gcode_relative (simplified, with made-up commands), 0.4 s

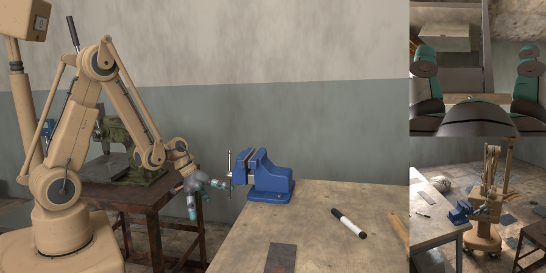R 498 25 841, 36 -35 -87, 91 32 25, 133, tips 0 -80 120, 70 40 120, -87 50 104. Camera 75 -1002 1361, 37 89 -25, 91 -40 -7

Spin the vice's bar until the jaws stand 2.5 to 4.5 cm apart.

G91 G1 X-28.5 Y-26.5 Z74.9
M100 (middle) 3.0 -2.0 1.9
